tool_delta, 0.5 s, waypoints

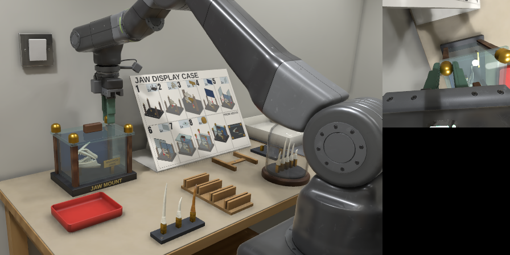R -228 283 1063, 1 100 0, 54 0 -84, 24. Base. Camera 436, 1 27 96, 100 -4 0

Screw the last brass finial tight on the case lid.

R499500500500500543515 B500500500
